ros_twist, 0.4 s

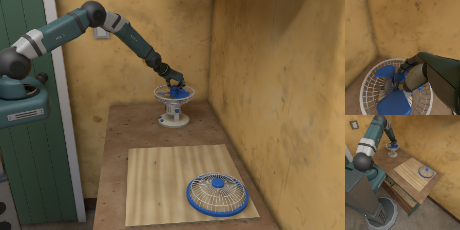R 793 131 201, 21 48 -85, 87 -49 -6, 25, tips 14 27 124, 24 67 126, 6 67 124. Base. Camera -33 -1189 777, 47 77 -43, 85 -52 1

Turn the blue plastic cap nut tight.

twist: {linear: {x: 0.000, y: 0.006, z: -0.003}, angular: {x: -1.19, y: -0.18, z: 1.29}}
gripper: {position: 0.027}
thumb: {thumb_x: 0.000, thumb_y: 0.000, thumb_z: 0.000}
index: {index_x: 0.000, index_y: 0.000, index_z: 0.000}
middle: {middle_x: 0.000, middle_y: 0.000, middle_z: 0.000}
cmd_vel: {linear: {x: 0.000, y: 0.000}, angular: {z: 0.000}}
